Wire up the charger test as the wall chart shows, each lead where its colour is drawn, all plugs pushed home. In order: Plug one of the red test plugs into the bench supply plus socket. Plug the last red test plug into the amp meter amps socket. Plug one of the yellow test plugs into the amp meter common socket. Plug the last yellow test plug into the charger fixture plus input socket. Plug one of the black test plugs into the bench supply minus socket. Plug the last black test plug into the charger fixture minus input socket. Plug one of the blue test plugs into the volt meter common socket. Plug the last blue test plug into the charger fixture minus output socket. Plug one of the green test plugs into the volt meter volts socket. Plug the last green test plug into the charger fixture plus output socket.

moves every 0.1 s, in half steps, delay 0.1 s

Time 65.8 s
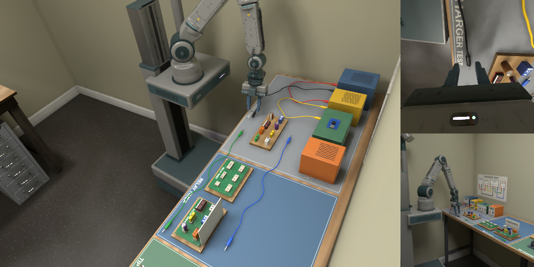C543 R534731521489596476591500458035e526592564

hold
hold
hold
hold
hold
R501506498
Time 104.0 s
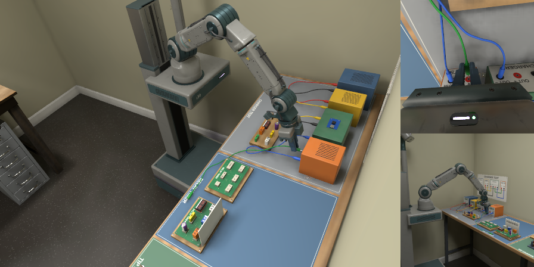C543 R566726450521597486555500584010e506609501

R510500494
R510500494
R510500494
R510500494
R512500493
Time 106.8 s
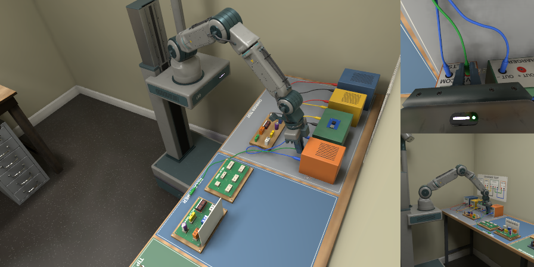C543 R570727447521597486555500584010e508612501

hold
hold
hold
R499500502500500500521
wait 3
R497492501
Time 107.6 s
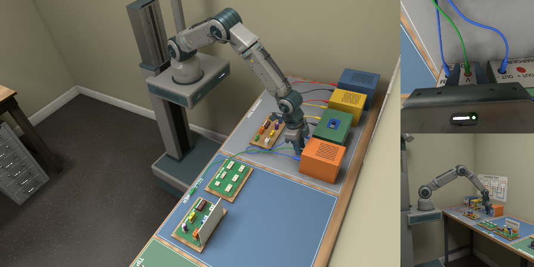C543 R570727447521597486555500584031e508612501

R488476507
R477460511500502500500
R466450511500508500500
R450452503500516500500
R421460489500526500500
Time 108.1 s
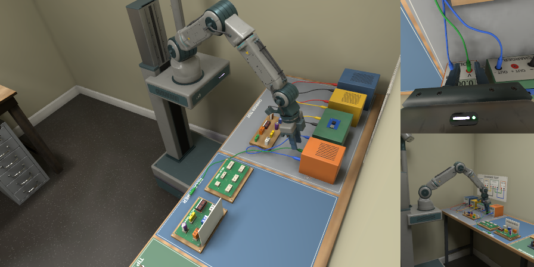C543 R564717449521597485559500581031e504603505

R392470476500536500500
R373480464500546500500
R365488458502552501500
R362496455502556501500
R361500452500560500500
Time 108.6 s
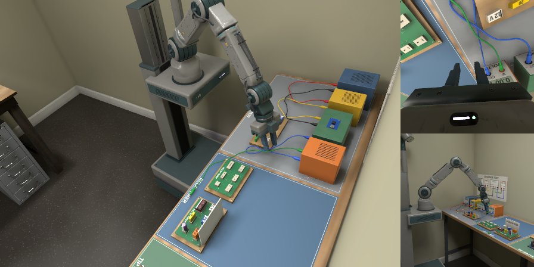C543 R533713441513597478586500552031e493593507

R365504454500562500500
R367502455500562500500
R367502455500562500500
R364504456500562500500
R366506456500560500500
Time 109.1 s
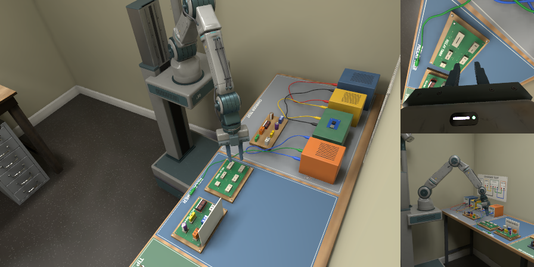C543 R499713430501597474600499500031e487593505

R364510456500558500500
R364516456500554500500
R372526457502550501500
R393538465502540501500
R423548475499530502500
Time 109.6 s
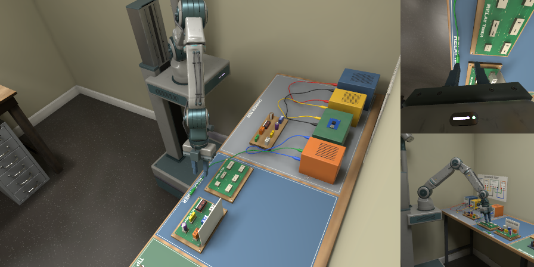C543 R466719419489597478590500456031e480600496

R459554487499520502500
R485554495499512502500
R496548498
R500536500
R500518500
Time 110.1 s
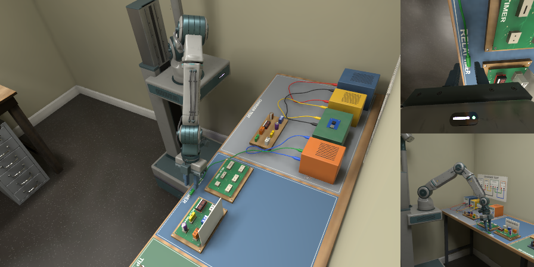C543 R461731418486597478585500447031e480609489

hold
hold
R501506498
R503514499
R504520497498502499500
R504520497
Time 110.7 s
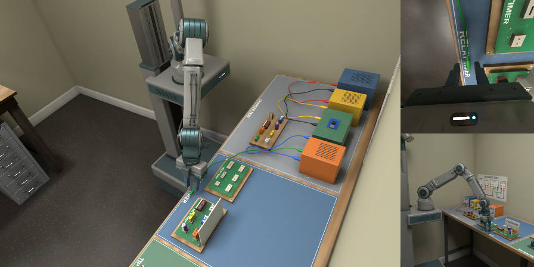C543 R461733417486597478585500447031e480611488

R501516498
R501510498
hold
hold
hold
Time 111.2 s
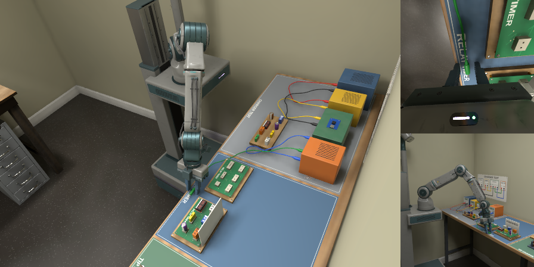C543 R461736417487597478584499446031e480612487

R499500502500500500469
hold
hold
hold
R498490499
R493470501
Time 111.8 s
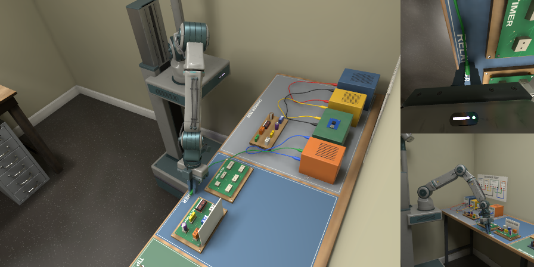C543 R461736417487597478584499446010e480612487

R488448503500496500500
R488432503500488500500
R503428508500480500500
R533432515500476500500
R569438526500468500500
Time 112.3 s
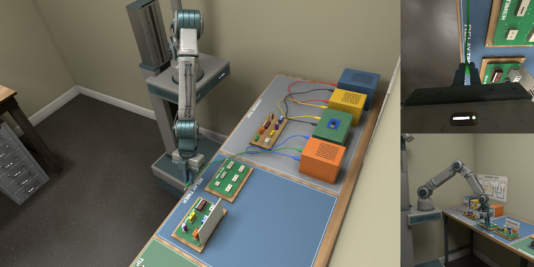C543 R462720419489596476590499457010e477601494

R605446534502458501500
R627456540502448501500
R638468541500444500500
R639476543500440500500
R641478544500438500500
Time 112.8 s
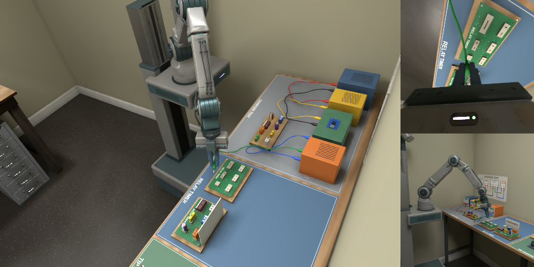C543 R492710428500596474600500499010e483591505

R639480548500438500500
R637480552500438500500
R634480559500438500500
R632478562501440498500
R629478570501442498500
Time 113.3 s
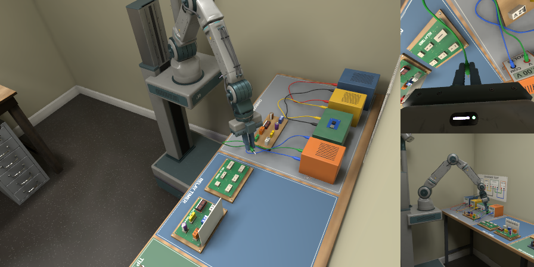C543 R527705441513597478586500551010e488588511

R626478575502444501500
R621478581502450501500
R619478585500456500500
R614482587500466500500
R610490590500480500500
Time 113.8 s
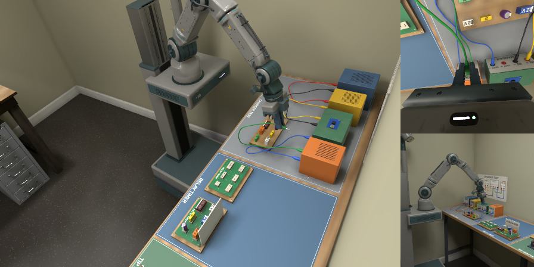C543 R558700461521597485558500581010e496587517

R605506583501492498500
R595526571
R575552551
R555576533
R533590514
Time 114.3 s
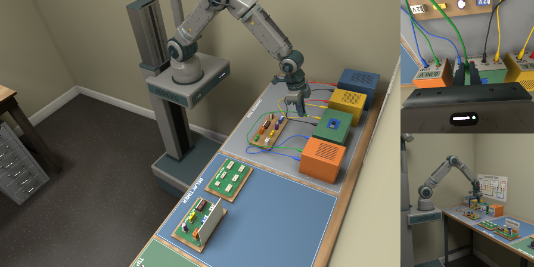C543 R579708477522597486555500584010e511594522

R518592500
R510580494
R505560494
R504534497
R500514500
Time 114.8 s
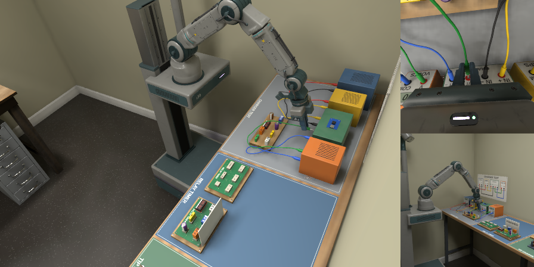C543 R582726476522597486555499583010e519605517

hold
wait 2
R502498496
R505498494
R508498493
R510500494
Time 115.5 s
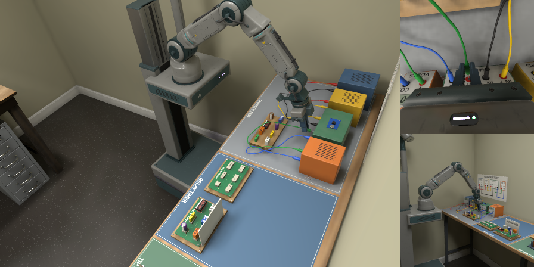C543 R583726476522597486555499583010e519605517

R510500494
R510500494
R510498494
R512500493
R511500492
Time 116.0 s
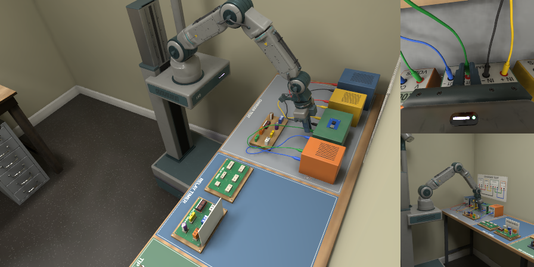C543 R586726474522597486555499583010e520607516

R513500491
R513500491
R513500491
R513500491
R514500489
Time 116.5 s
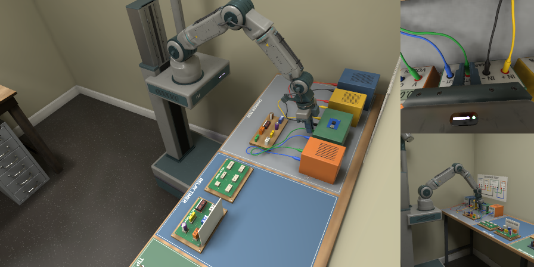C543 R587726473521597487555499584010e521609516

R514500489
R517500488
R519500487
R523500484
R504502497498500499500
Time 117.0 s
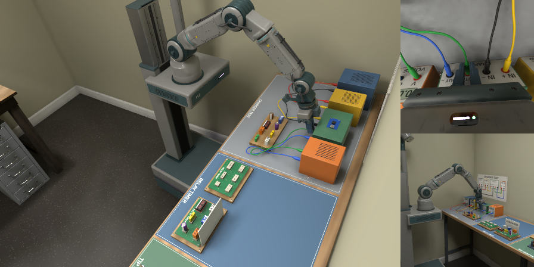C543 R588726473520597488555499584010e522610515

hold
hold
hold
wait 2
R501500498497502496500
R497500501
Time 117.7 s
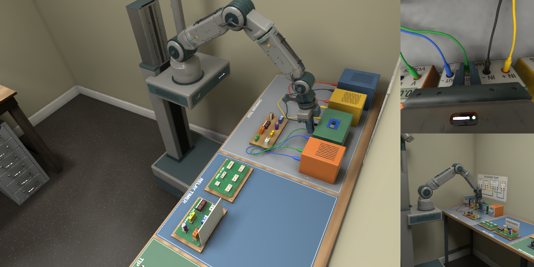C543 R588726473520597487555500584010e522609516

hold
hold
R497498501500500500530
hold
hold
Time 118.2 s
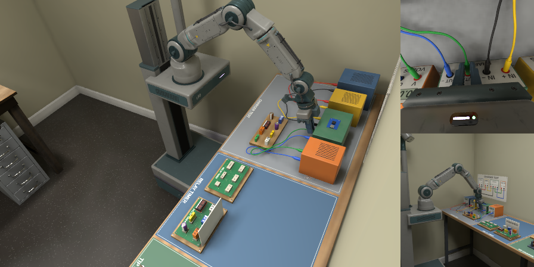C543 R587726473521597486555500583039e521608516

hold
R497498501
R491484505
R484466510
R474444517
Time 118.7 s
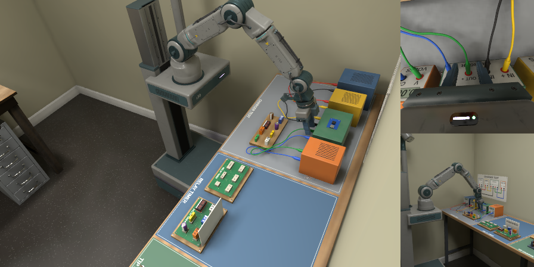C543 R586723474521597486555500583040e520605517

R465426523
R452410532
R440400538
R434398542
R434402542
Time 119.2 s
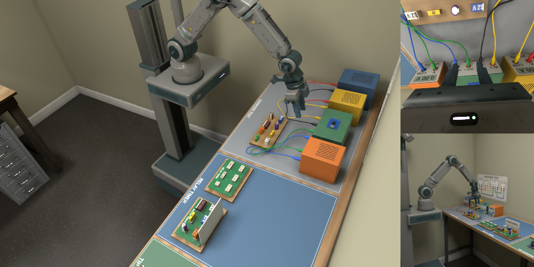C543 R573701482522597486555500583040e505586527

R442416539
R452430532
R466452521
R478468514
R489484508
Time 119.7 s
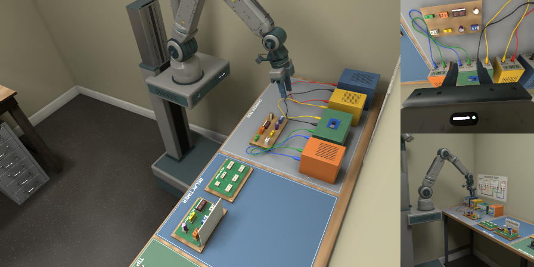C543 R563685489522597486555500583040e492575537

hold
hold
hold
hold
hold
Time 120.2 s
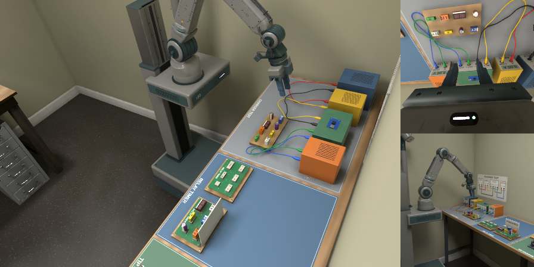C543 R562684490521597486555500583040e491575538

hold
hold
hold
hold
hold
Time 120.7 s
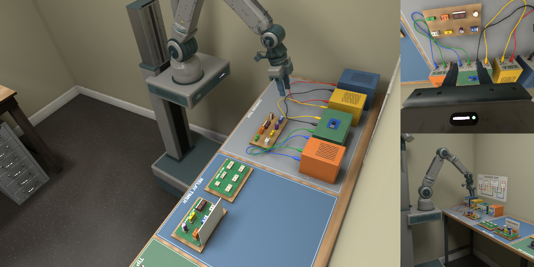C543 R562684490521597486555500583040e491575538

done
